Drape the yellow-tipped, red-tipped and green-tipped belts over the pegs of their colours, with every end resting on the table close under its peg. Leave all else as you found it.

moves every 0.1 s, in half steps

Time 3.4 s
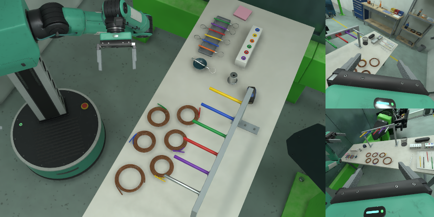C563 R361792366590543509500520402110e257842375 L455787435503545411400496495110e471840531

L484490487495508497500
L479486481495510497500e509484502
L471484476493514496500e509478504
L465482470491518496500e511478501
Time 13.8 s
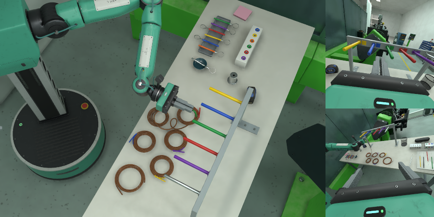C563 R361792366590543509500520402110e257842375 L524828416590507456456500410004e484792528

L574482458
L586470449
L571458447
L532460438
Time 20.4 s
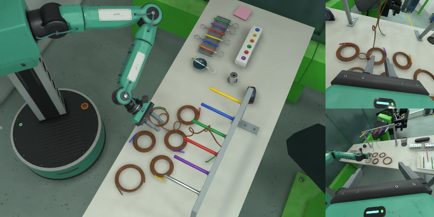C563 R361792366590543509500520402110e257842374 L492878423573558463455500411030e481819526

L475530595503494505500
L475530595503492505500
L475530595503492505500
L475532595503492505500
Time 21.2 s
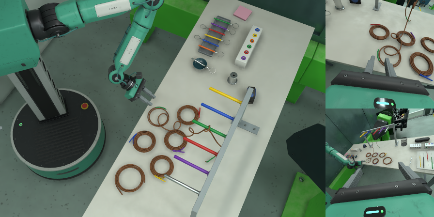C563 R361792366590543509500520402110e257842374 L483890461572564472464500407030e484788527

L496502509500498502500
hold
hold
L519508495500500500492
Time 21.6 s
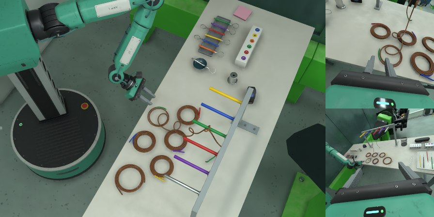C563 R361792366590543509500520402110e257842374 L483890461572564473464500407030e484788526

L541518492
L547520490
L539518490
L527520493
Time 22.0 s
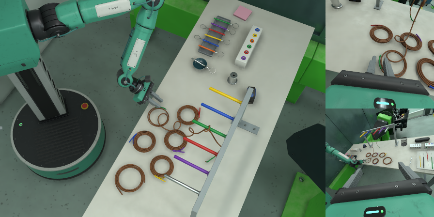C563 R361792366590543509500520402110e257842374 L493895458571564473464500407022e484790527

L516522496
L508522500
L502520501
L500510502
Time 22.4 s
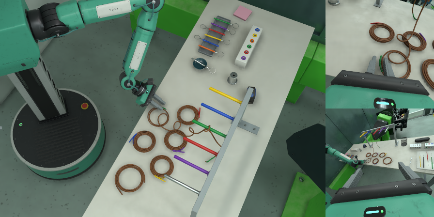C563 R361792366590543509500520402110e257842374 L494900458572564472464500407022e484795529

L499506502
hold
hold
L499500502
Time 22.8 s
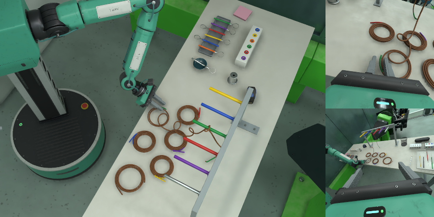C563 R361792366590543509500520402110e257842374 L495900458572564472464500407022e484796529

hold
L499500502502500500478
hold
hold
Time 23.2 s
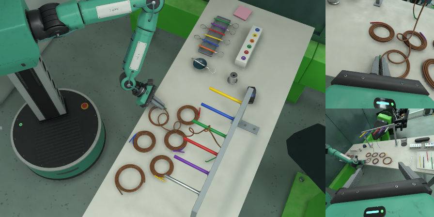C563 R361792366590543509500520402110e257842374 L495900457572564473464500407007e483796529

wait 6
L499500504
hold
hold
Re500498500 L499468502e499474504
L500434500500500500500
L506400492498502499500
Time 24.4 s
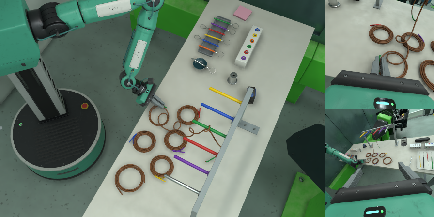C563 R362792366590543509500520402110e257842374 L495895457571564472464500407007e483790529

L510392489499504496500
L513396484499506494500
L515400480499508494500
R499498502 L524410473499508494500
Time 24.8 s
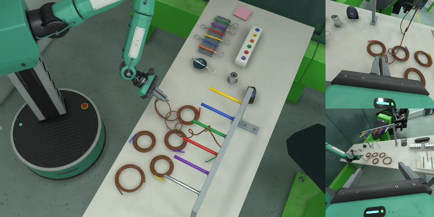C563 R361792366590543509500520402110e257842374 L498875454572562469461500408007e480769529

L533418467497506495500
L542426456497506497500
L551436448499506496500
L558446438499506496500
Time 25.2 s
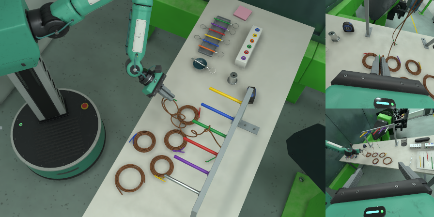C563 R361792366590543509500520402110e257842374 L507858445572559465456501410007e476758529

L565454432497506495500
L567462431497506495500
L566472436
L559490441497504497500
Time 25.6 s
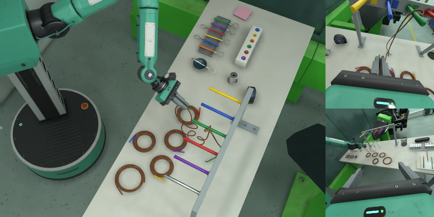C563 R361792366590543509500520402110e257841374 L522850430573557461453501412007e479763526

L554510451497504497500e526586495
L545536466
L537558476
L531568486
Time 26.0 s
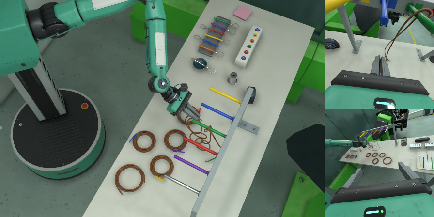C563 R361792366590543509500520402110e257841374 L532857420572556459451500413007e484785526

L527572493e488696526
L518572489
L506574474
L496574462
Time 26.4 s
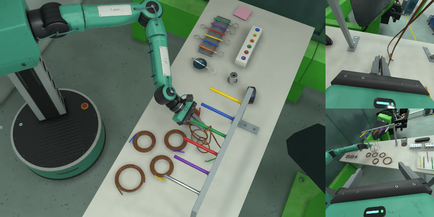C563 R361792366590543509500520402110e257842374 L537873416572556459451500413007e481819528

L492570454
L489564457
L489558464
L491552471500498500500
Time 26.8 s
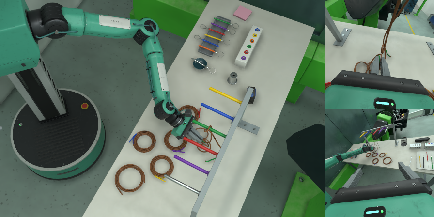C563 R361792366590543509500520402110e256842374 L536887406572556459450500413007e476838519

L494548475
L495546479
L494544483
L494528491e485530481
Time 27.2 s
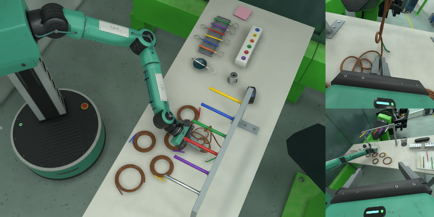C563 R361792366590543509500520402110e257842374 L535898401572556460451500413007e472847512

L497510497
hold
hold
hold
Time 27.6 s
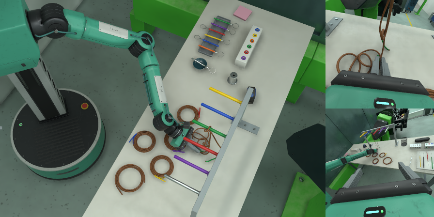C563 R361792366590543509500520402110e257842374 L535899401573556459451500413007e471849511

hold
hold
hold
hold
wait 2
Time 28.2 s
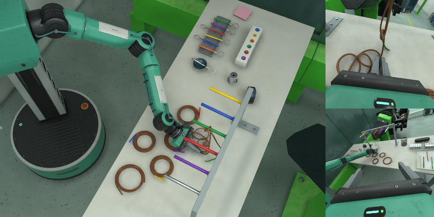C563 R361792366590543509500520402110e257842374 L535899401572556459451500413007e471849511

L496496501500500500524
hold
hold
L499498502
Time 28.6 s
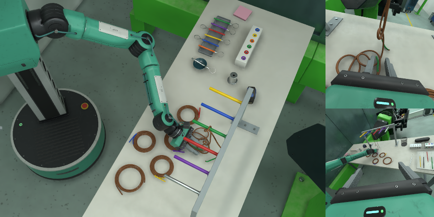C563 R361792366590543509500520402110e257842374 L535899401572556460451500413031e471849511

L495490503
L482470511
L468450519
L455440524
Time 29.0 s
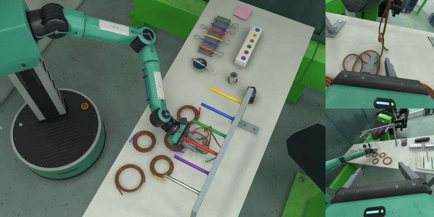C563 R361792366590543509500520402110e257842374 L530892403573556460451500413031e473845515

L447438528
L445442537
L453450543500504500500
L472464551502516500500
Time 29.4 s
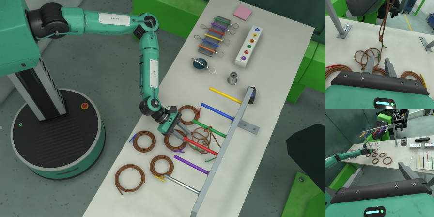C563 R361792366590543509500520402110e257842374 L520882412571556458449500414031e476834525

L487476555501528498500e530360554
L496486549500528500500e535330522
L500494539500526500500e533314477
L503500534502524501500e522332449
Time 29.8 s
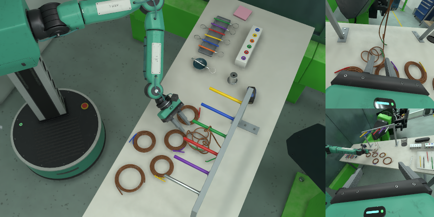C563 R361792366590543509500520402110e257842375 L521880422562555445433501426031e483799529

L508500546502526501500e506360457
L511502561500530502500e494400483
L518500570500532502500e488436509
L517504568502532501500e488470526
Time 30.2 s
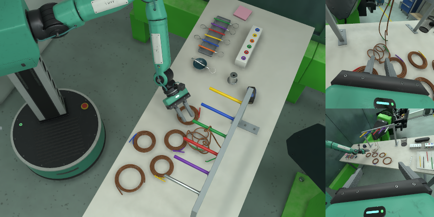C563 R361792366590543509500520402110e257841374 L524880432550556434420500440031e483776524

L515508560502530500500e490494534
L517508551502526500500
L516510547502524500500
L518510545502524500500
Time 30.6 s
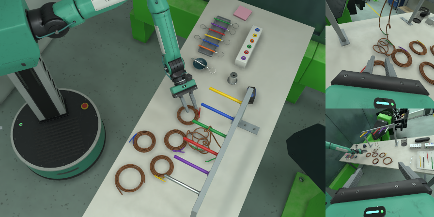C563 R361792366590543509500520402110e256841375 L528883444534557425409501459031e481775531

L521512550501528498500e504498484
L524516560502534500500
L525520564502538501500
L527522563500538502500
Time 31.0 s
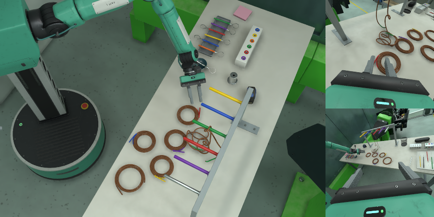C563 R361792366590543509500520402110e256842375 L534887457514558420401501483031e482775527

L527522565500538500500
L525522564502534500500
L514512540502520500500
L504502516
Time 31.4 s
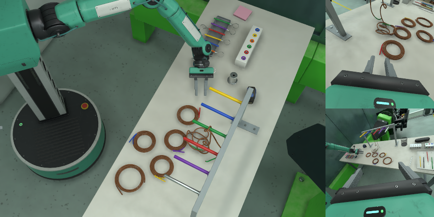C563 R361792366590543509500520402110e256842375 L539891467498558419400500503031e484785527

hold
L496496499500500500500
hold
hold
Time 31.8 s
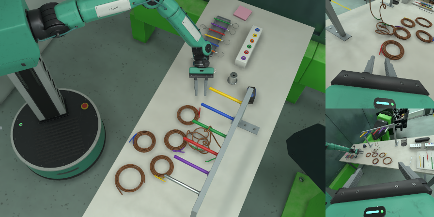C563 R361792366590543509500520402110e256842375 L538891467497558419400500503031e484785527

L499506480500500500487
L497514457
L496518452
L498516459
